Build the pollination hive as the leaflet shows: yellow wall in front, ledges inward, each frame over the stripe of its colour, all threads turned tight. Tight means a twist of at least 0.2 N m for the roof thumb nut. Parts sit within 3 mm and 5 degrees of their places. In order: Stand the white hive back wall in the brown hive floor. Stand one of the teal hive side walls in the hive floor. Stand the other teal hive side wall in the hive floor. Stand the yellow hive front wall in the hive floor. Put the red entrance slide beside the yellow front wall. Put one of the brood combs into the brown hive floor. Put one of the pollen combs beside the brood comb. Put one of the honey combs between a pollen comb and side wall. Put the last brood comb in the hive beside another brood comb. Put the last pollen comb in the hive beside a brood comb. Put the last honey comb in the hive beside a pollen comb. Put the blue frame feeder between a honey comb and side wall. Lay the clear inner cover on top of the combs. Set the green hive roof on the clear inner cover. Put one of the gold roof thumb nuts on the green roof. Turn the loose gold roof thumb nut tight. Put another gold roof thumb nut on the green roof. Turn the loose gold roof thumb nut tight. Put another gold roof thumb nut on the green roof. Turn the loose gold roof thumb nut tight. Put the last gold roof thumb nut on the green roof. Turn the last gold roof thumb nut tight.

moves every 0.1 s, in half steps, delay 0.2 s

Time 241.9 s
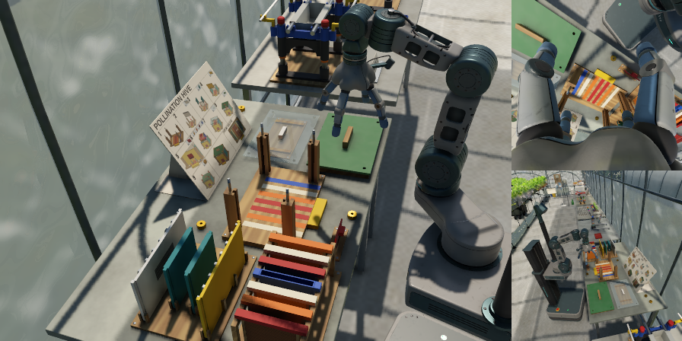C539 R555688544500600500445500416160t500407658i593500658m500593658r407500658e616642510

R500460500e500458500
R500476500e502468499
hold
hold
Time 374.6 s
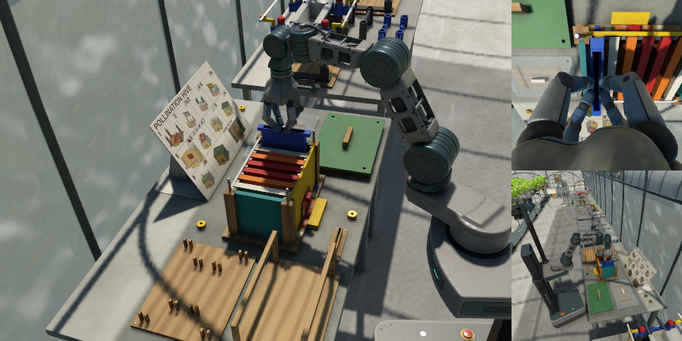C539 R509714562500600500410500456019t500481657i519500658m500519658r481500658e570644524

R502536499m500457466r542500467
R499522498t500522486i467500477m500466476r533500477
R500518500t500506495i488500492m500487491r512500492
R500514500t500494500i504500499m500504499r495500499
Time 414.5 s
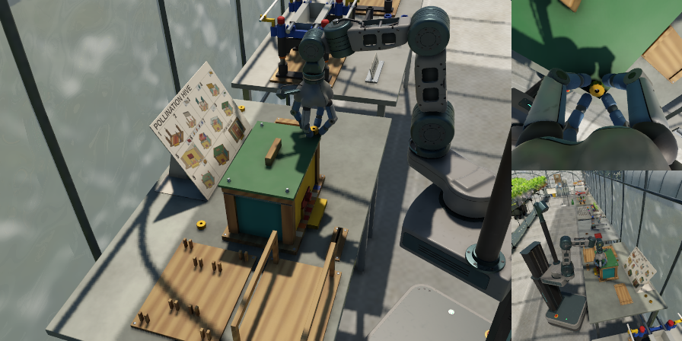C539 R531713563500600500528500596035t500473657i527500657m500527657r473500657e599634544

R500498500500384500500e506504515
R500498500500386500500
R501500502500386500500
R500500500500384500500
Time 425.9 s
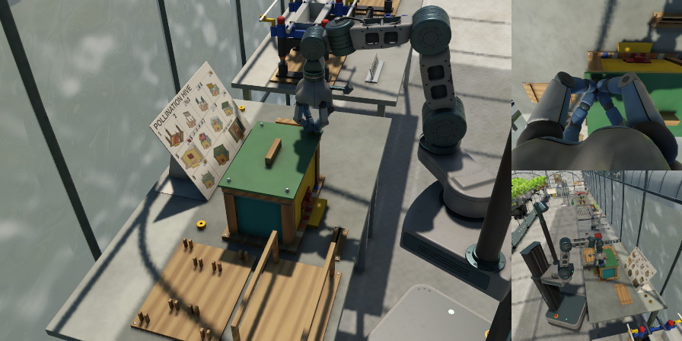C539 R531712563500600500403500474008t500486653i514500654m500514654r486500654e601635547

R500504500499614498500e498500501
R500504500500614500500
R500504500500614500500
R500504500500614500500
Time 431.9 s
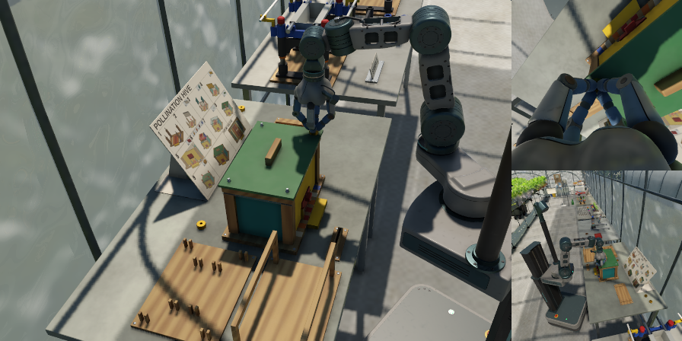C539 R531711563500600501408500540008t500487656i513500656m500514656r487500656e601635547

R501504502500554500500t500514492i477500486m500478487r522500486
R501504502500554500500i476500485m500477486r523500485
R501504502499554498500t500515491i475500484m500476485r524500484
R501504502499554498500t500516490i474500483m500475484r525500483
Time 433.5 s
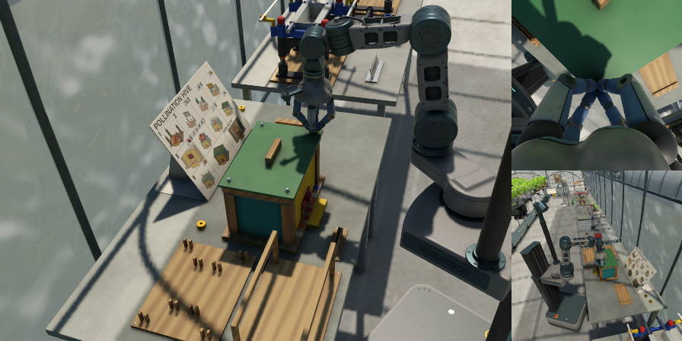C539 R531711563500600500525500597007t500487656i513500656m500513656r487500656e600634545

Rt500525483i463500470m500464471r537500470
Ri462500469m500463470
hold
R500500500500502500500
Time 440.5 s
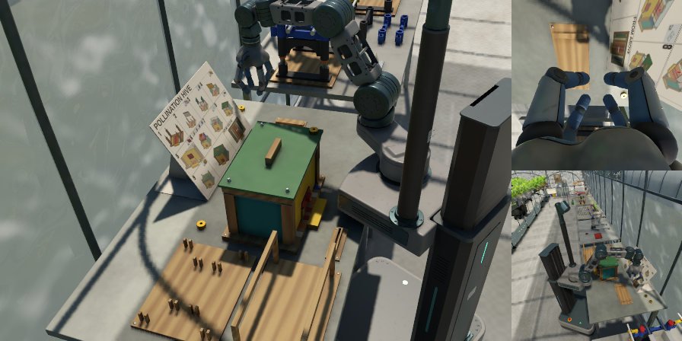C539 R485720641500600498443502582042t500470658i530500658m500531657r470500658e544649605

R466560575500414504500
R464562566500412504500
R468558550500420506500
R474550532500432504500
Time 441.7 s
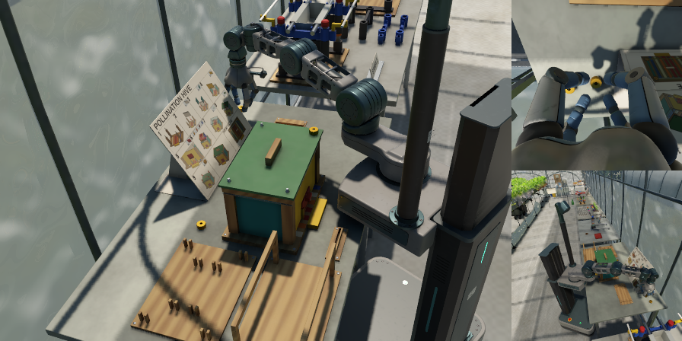C539 R470754664498600493414495450042t500470658i530500658m500531657r470500658e523685620

Re498500501
R497498499500500500500
hold
hold
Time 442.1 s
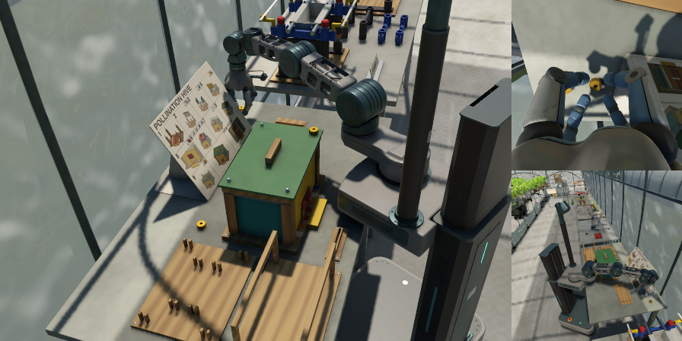C539 R470755664498600493417494445042t500470658i530500658m500531657r470500658e523686620

hold
hold
R494510502501500502500
R489520505502500504500
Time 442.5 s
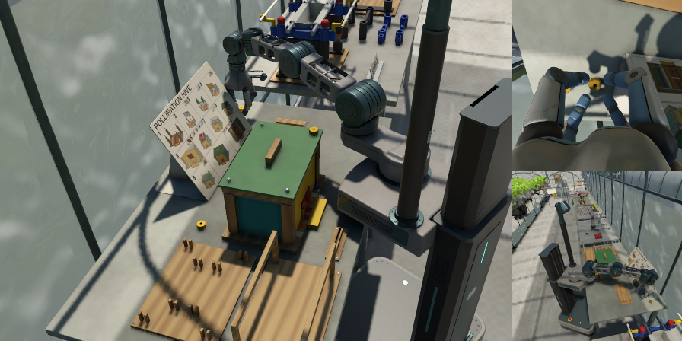C539 R469755664498600493417494445042t500470658i530500658m500531657r470500658e523686620

R489528505502500504500e498506501
R493530503502500504500t500506500i494500500m500494500r506500500e497498499
R499528503t500512500i488500500m500488500r512500500e497498499
R498524501t500513500i488500500m500488500r512500500
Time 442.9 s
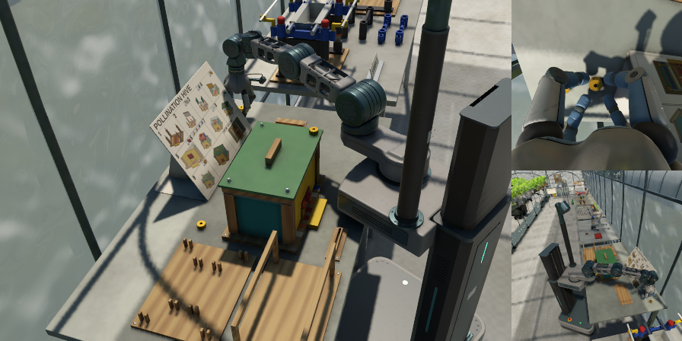C539 R468760664496600494417493445042t500470658i530500658m500530657r470500658e523688620

R498514501t500513500i487500500m500488500r512500500
Rt500501499i498500499m500498499r502500499
Rt500503497i493500495m500492495r507500495
Rt500507494i487500491m500486491r513500491
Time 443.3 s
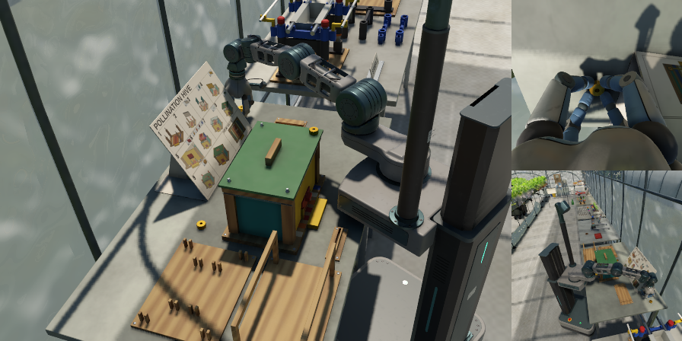C539 R468763665495600495417493445022t500481659i520500659m500522659r479500659e522688620

R499504498t500509495i486500492m500484492r515500492
R499488498m500486493r514500493
R502468499500504500500t500508496m500486493
R516444502499520498500
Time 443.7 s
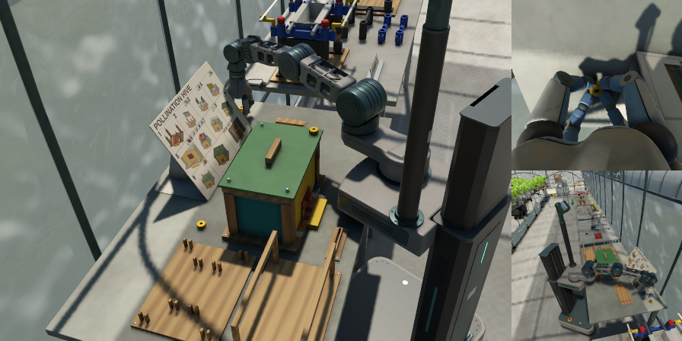C539 R468764665495600494417493445021t500481657i520500657m500521657r480500657e522688620

R531428502500536496500
R544416497502542495500
R549408487502538495500
R548410470503518497500
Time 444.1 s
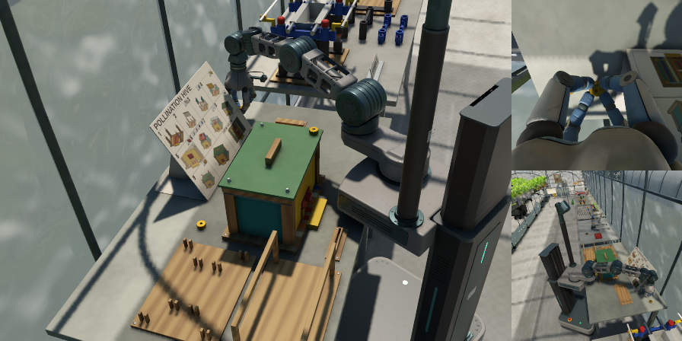C539 R472751665496600496408495461021t500481656i520500657m500521657r480500657e526673617

R544418450503494497500
R533426428503464497500
R526434416503442497500
R519444410503430497500
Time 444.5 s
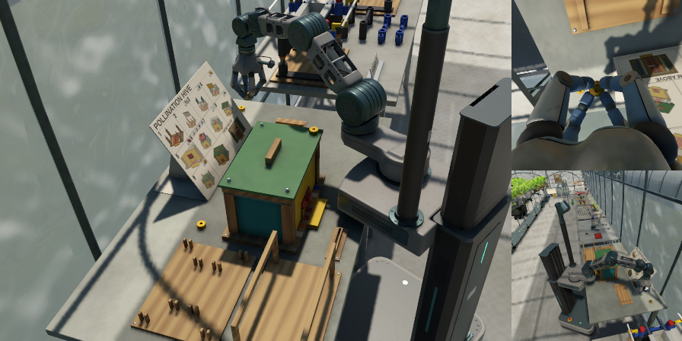C539 R481733658497600499406497467021t500481656i520500657m500521657r480500657e534653606

R515448405501424497500
R512448402501420497500
R512448402499420498500
R510448403499424498500
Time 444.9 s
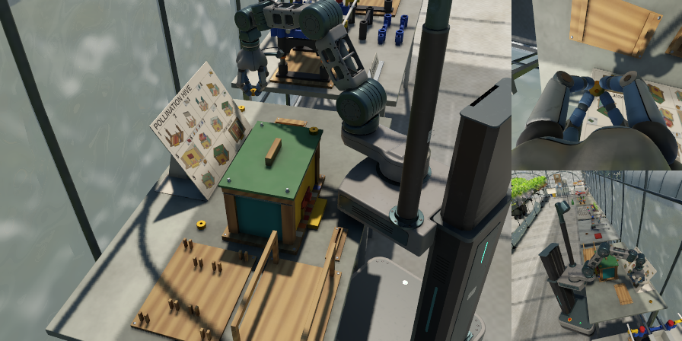C539 R486722638499600500434499425021t500481656i520500657m500521657r480500657e542641592

R511448405499426498500
R511448405499428498500
R510448403499428498500
R509452401499428498500e535488453
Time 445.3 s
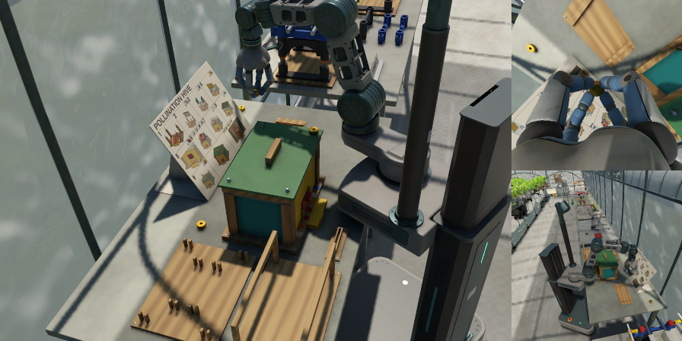C539 R488711618499600501482500402021t500481656i520500657m500521657r480500657e551635580

R510456399499426498500
R510468397499424498500
R512484398497424499500
R510512403497428499500
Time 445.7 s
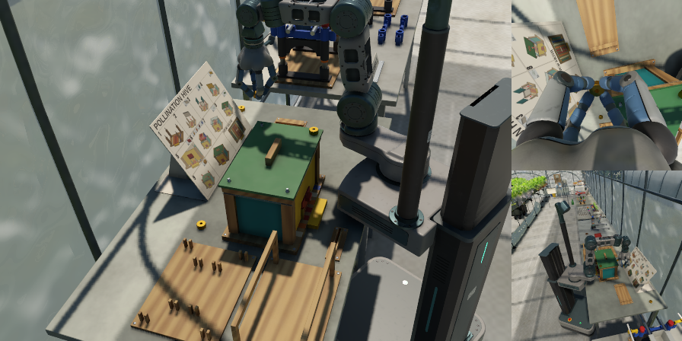C539 R490701597500600501535501406021t500481656i520500657m500521657r480500657e559633572

R506534415499436498500
R503542445500456500500
R502538473498478501500
R501522493
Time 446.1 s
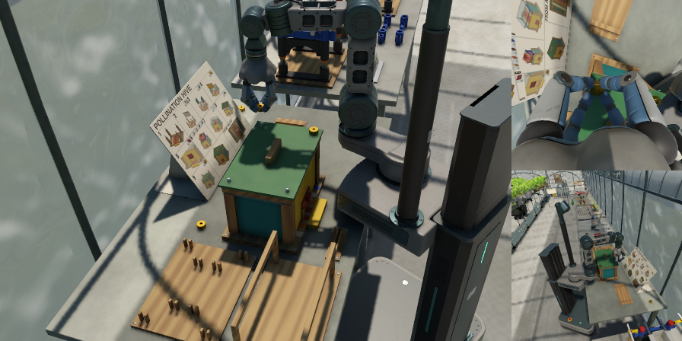C539 R492705578500600501575500434021t500481656i520500657m500521657r480500657e564633569

hold
R500500500500500500500
hold
Rt500507497i487501493m499485492r514501493
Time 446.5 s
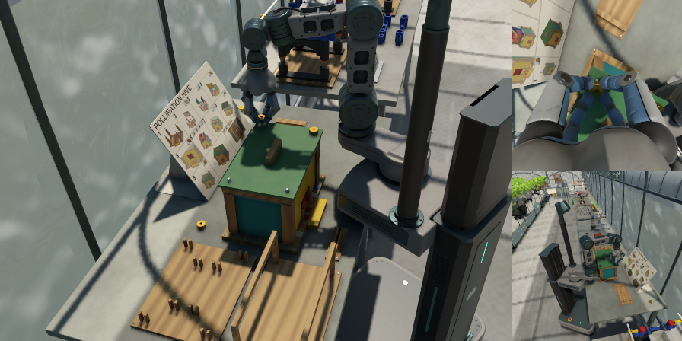C539 R493709576500600500579500438021t500481656i520500657m500521657r480500657e564633569

R500500500t500508497i485501493m499484492r515501493
R500508500t500509496i484501492m499483491r516501492
R500516500i484501492r516501492
R500520500i484501492r516501492
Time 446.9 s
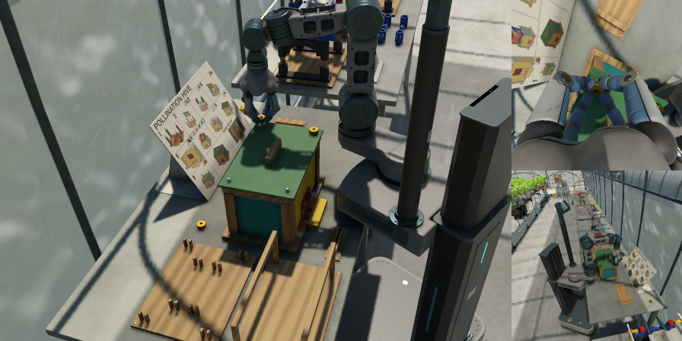C539 R493709576500600500579500438021t500481657i520500657m500521657r480500657e563633569

R500518500500504500500
R500512500500526500500
R500504500500552500500
R501502497500582500500
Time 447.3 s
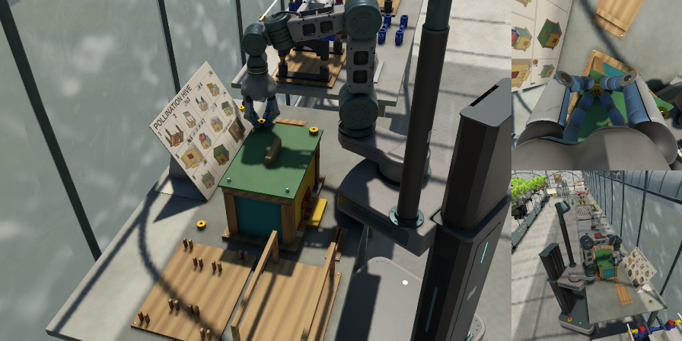C539 R492713576500600500574500433020t500481657i519500657m500520656r480500657e563633569

R501502497500604500500
R499502498500612500500
R499502498500614500500
R500502500500616500500
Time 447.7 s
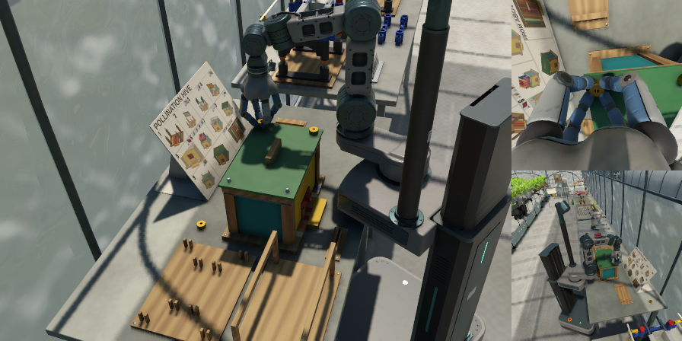C539 R492713576500600500514500401020t500480657i519500657m500520656r480500657e562633566

R500502500500616500500e494500470
R500502500500616500500
R499502498500616500500
R500502500500616500500
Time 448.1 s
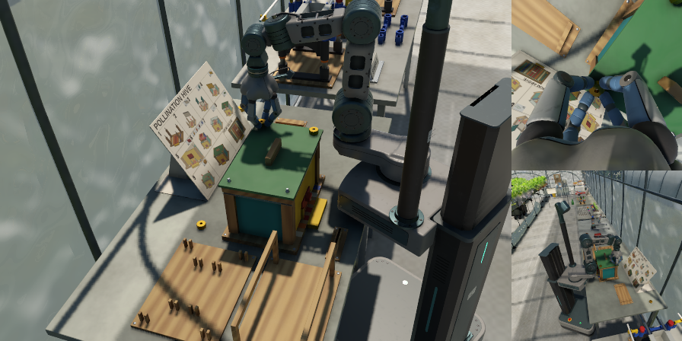C539 R493713576500600500436500423021t500481657i519500657m500520656r480500657e561633561

R500502500500616500500
R500502500500616500500
R500502500499616498500
R500502500499616498500
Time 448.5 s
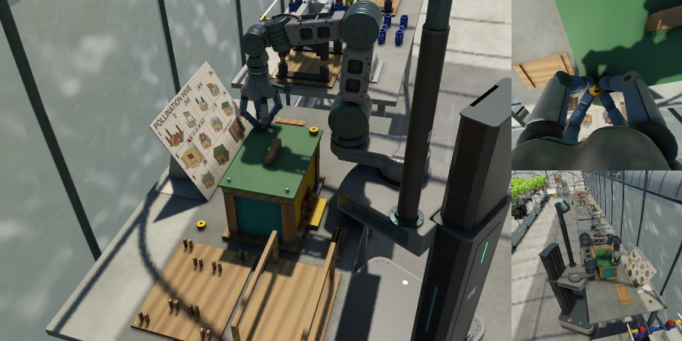C539 R493713576499600500400499497021t500481657i519500657m500520656r480500657e560633555

R500502500500616500500
R500502500500616500500
R500502500500616500500
R500502500499616498500
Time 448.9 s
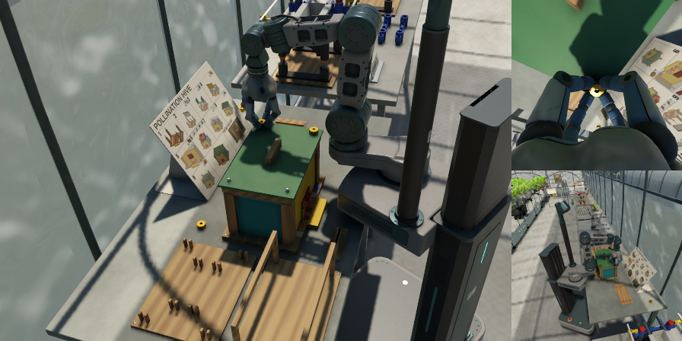C539 R492713576500600500431500572021t500481657i519500657m500520656r480500657e558633550

R500500500500616500500
R500502500500616500500
R500502500500616500500
R501500502500614500500
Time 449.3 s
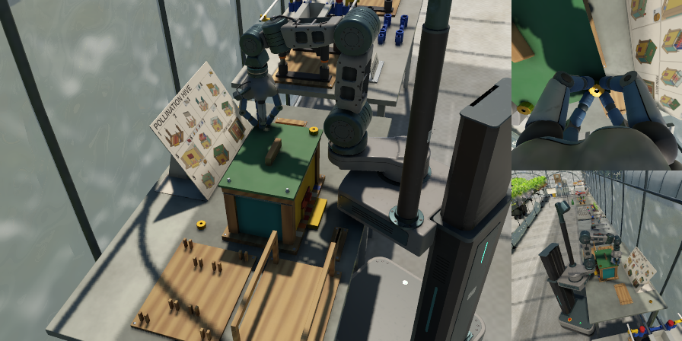C539 R492713576500600500509500600021t500481657i519500657m500520656r480500657e556633545

R502500499500614500500
R502500499500616500500
R502500499500616500500
R502500499500614500500
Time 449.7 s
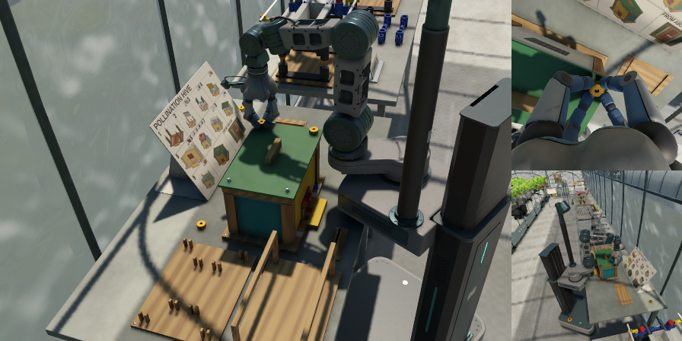C539 R492713576500600500580500560021t500481657i520500657m500520656r480500657e554633541

R502500499500610500500t500507496i488500494m499488494r513500494
R502500499500594500500t500503499i496500498m500496498r504500498
R502500499500566500500t500499500i501500500m500501500r499500500
R502500499500512500500t500497500i503500500m500503500r497500500
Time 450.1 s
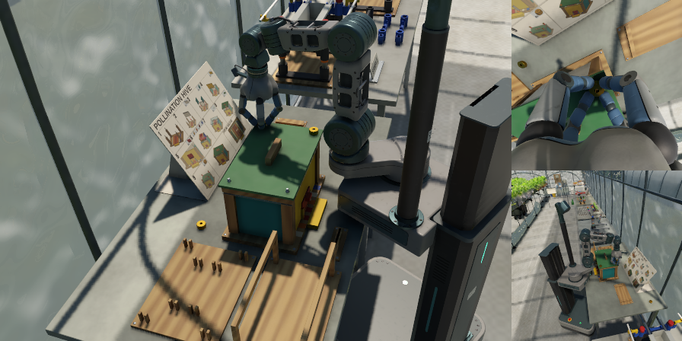C539 R492713576500600500599500486021t500480657i520500657m500521656r480500657e552633538

R502502499500458500500t500495500i505500500m500505500r495500500
R500500500500416500500
R500500500500392500500m500502500
R500500500500382500500t500498500i502500500m500501500
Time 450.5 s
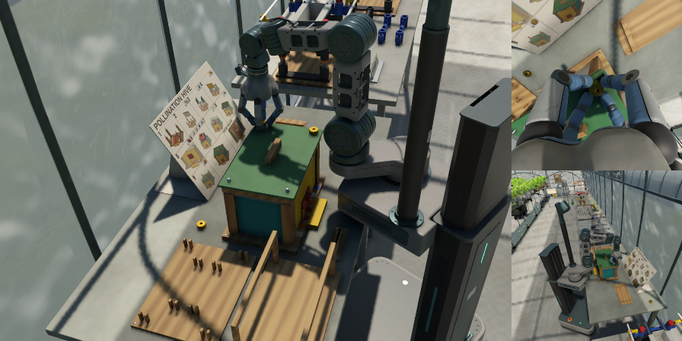C539 R493713576500600500600500506030t500475657i524500657m500525656r475500657e553633539

R500500500500378500500t500498500i502500500m500501501r499500500
R500498500500378500500m500502501r499500500
R501498502500380500500
R501500502499380498500
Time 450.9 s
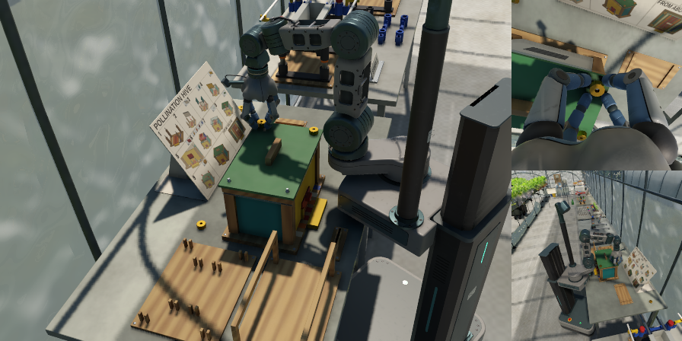C539 R492713576500600500559500581034t500473657i527500657m500526657r474500657e555633543

R500500500499380498500
R500500500500380500500
R500500500498380501500
R500500500500380500500e506500519
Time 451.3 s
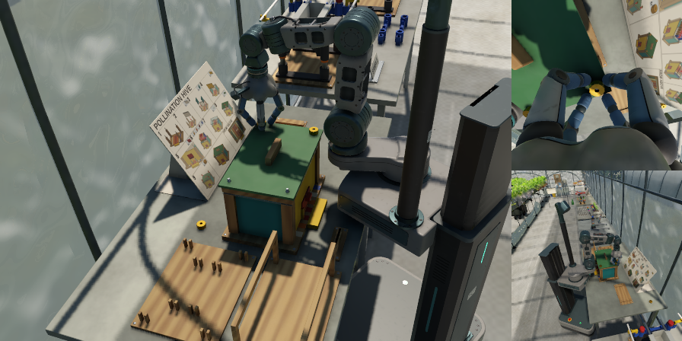C539 R493713576500600501475500597035t500473657i527500657m500527657r473500657e557633547

R500500500500380500500r499500500
R500500500500380500500
R501500502500380500500
R501500502500380500500
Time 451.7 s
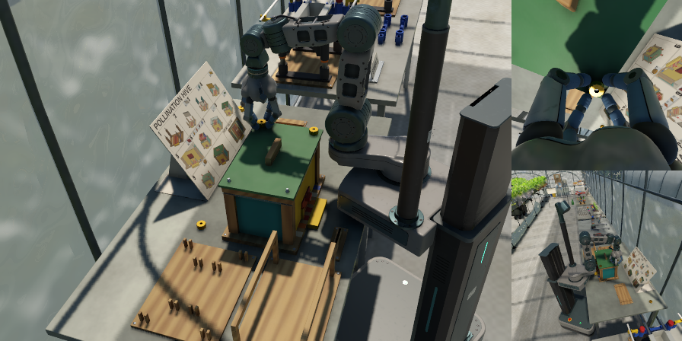C539 R493713576500600500409500542035t500473657i527500657m500527657r473500657e559633552

R499498498500380500500
R500498500499380498500
R500500500500380500500
R500500500500380500500
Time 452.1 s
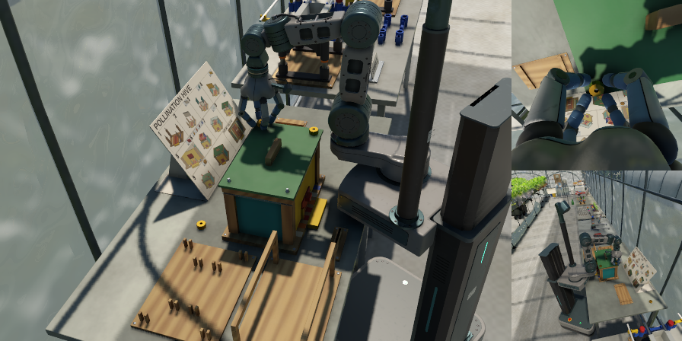C539 R493713576500600500410500456035t500473657i527500657m500527657r472500657e561633558

R500500500500380500500
R500500500500380500500
R500500500500380500500
R500498500500380500500
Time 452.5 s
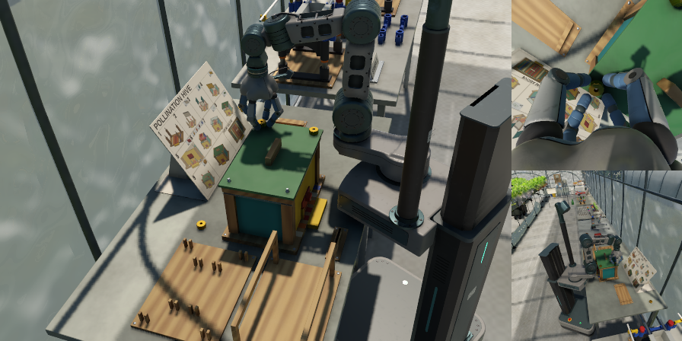C539 R492713576500600500477500403035t500473657i527500657m500527657r472500657e562633564

R500500500500380500500
R501500502500378500500
R500500500500382500500t500505500i495500500m500495500r505500500
R500500500498402501500t500511500i489500500m500489500r511500500
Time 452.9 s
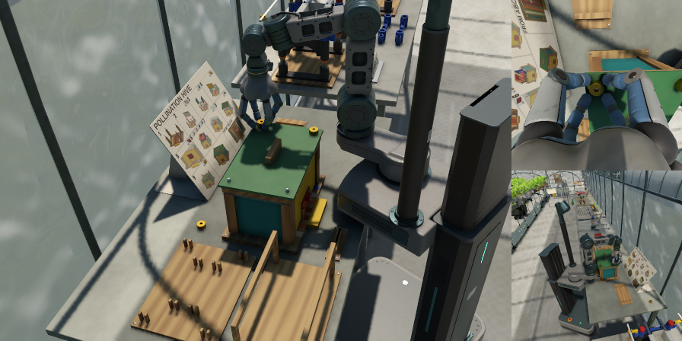C539 R492713576500600500561500421035t500473657i527500657m500527657r472500657e562633569

R500500500498426501500t500511500m500488500
R500498500501460502500t500508500i489500500m500489500r511500500
R502500499500486500500t500503498i496500498m500496497r503500498
R500502500500498500500t500507495i489500494m500489493r510500494
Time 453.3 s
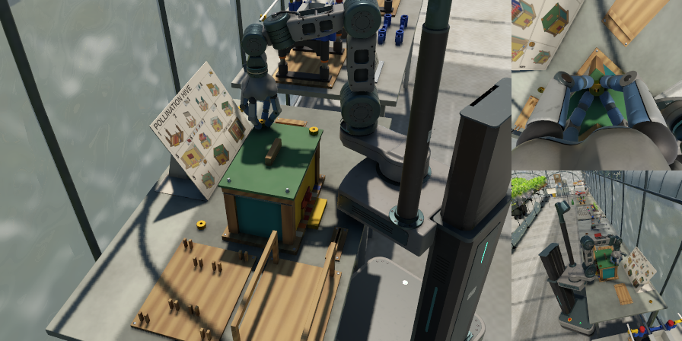C539 R492713576500600500593500464023t500479659i521500659m500521659r479500659e563633571

Rt500512492i483500489m500483489r516500490
Ri483500490m500482490r517500490
R500498500500506500500r516500491
R500498500500528500500m500483491
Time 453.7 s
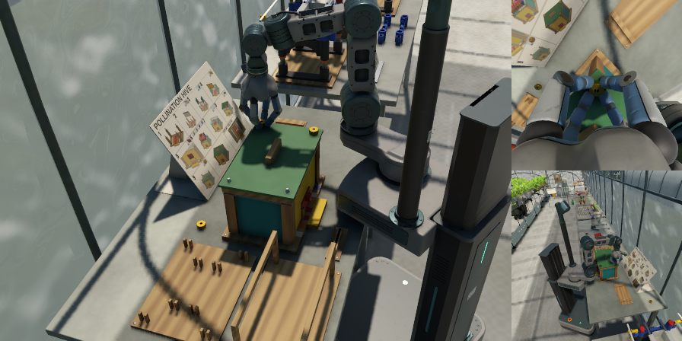C539 R492713576500600500594500465021t500480657i520500657m500520657r480500657e563633571

R500498500500554500500e500500485
R500498500500586500500
R500498500500608500500
R500498500500618500500
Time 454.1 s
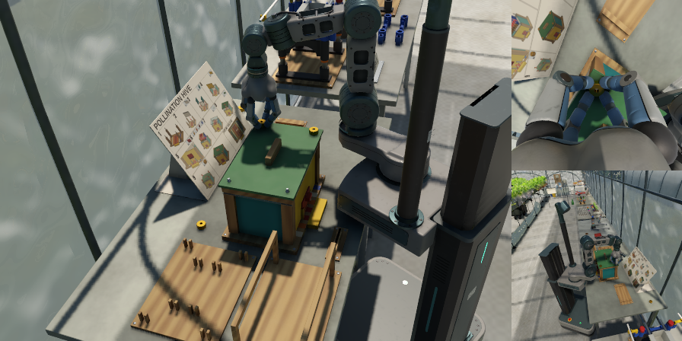C539 R492713576500600500574500433021t500480657i520500657m500520657r480500657e563633569

R500498500500620500500
R500498500500620500500
R500498500500620500500
R500498500500620500500
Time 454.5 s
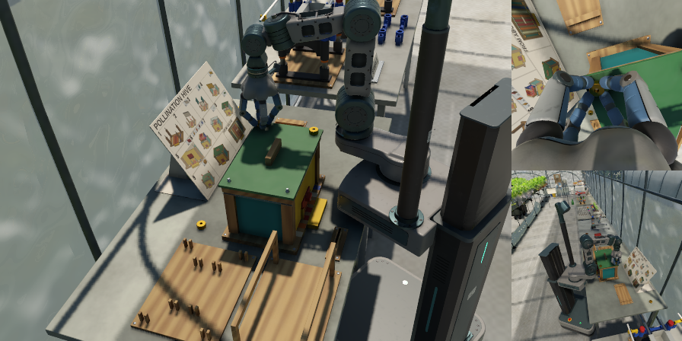C539 R492713576500600500497500400021t500480657i520500657m500520657r480500657e562633565

R500498500500620500500
R500496500500620500500
R500496500500620500500
R500498500500620500500e491500467
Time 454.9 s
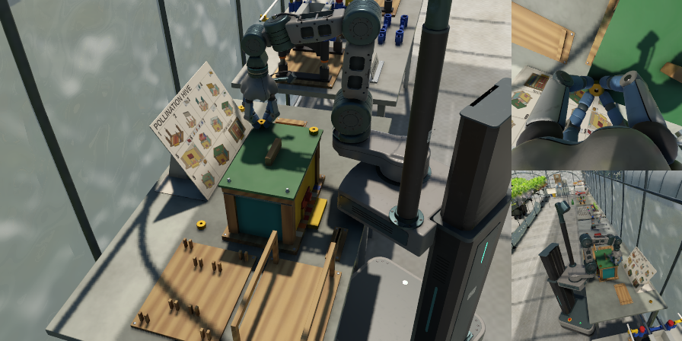C539 R492713576500600500421500439021t500480657i520500657m500520657r480500657e561633560

R502496499500622500500
R502496499499622498500
R500498500499620498500
R500496500500620500500
